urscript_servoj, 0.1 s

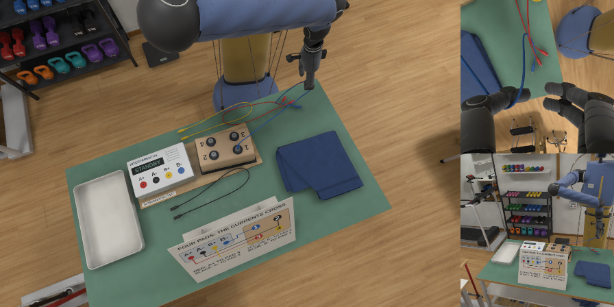R joints 91 6 -110 120 -65 -13 27, 484 163 201, 2 14 -99, -100 9 -1, 22, tips 0 -23 159, 15 21 160, -15 21 160. Torso joints 926. Base. Camera 1032 -166 1047, -30 0 -95, 9 100 -3
servoj([1.5929, 0.0992, -1.9191, 2.1003, -1.1408, -0.2274, 0.4679])
rq_move(219)
set_thumb([0.000, -0.023, 0.159])
set_index([0.015, 0.021, 0.160])
set_middle([-0.015, 0.021, 0.160])
set_torso([0.926])
set_base([0.000, 0.000, 0.0000])

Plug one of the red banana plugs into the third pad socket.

servoj([1.5613, 0.0058, -1.9979, 2.0153, -1.1494, -0.2147, 0.2310])
rq_move(222)
set_thumb([0.000, -0.021, 0.159])
set_base([0.000, 0.000, -0.0001])
